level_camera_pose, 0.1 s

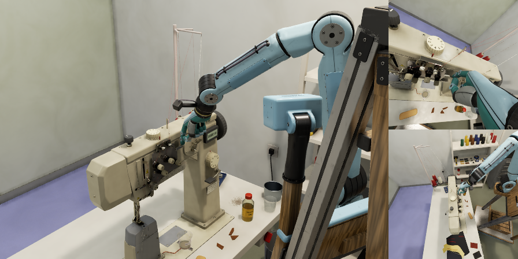R -2 611 1204, 6 99 -16, -44 17 88, 0, tips 33 78 94, 29 110 121, 5 40 64, -10 37 59, -22 37 55. Camera 1054, 0 41 91, 100 0 0
R499653551506599484456517588000t500500500i500500500m500500500r500500500l500500500

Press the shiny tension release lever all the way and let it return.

R500657551507598484456518588000i500499501m500500501
